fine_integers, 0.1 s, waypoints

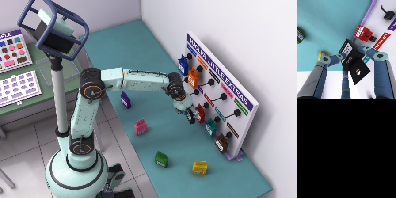R 489 -113 1084, 33 -4 -94, 94 -10 34, 47, tips 0 -10 147, 38 18 148, -38 18 148. Base. Camera -35 -839 2231, 26 59 -76, 91 -42 -2
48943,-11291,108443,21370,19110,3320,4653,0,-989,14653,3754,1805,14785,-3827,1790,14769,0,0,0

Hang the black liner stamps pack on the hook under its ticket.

52340,-7087,112283,20757,19882,3579,3211,0,-988,14655,2260,1537,14551,-2365,1518,14528,-2,3,1
